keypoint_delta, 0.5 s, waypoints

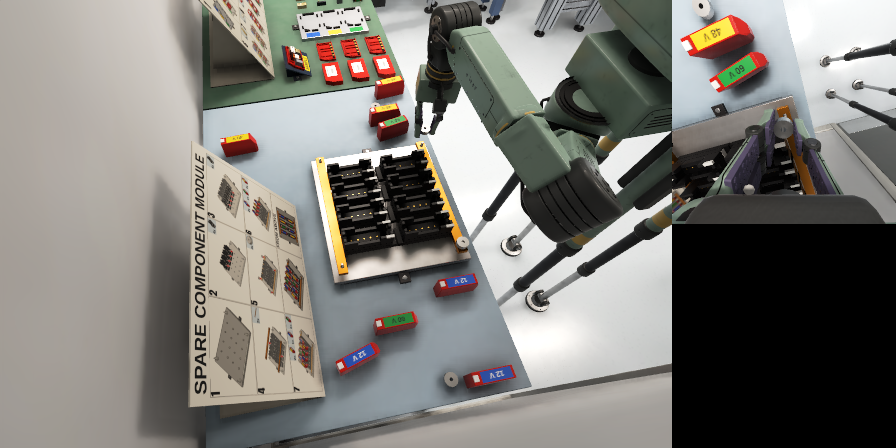R 201 632 616, 0 100 1, 99 1 -12, 22. Base. Camera 1596, -1 87 49, 100 2 0

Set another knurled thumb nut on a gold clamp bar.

R502519495507501498492501502 B500500500
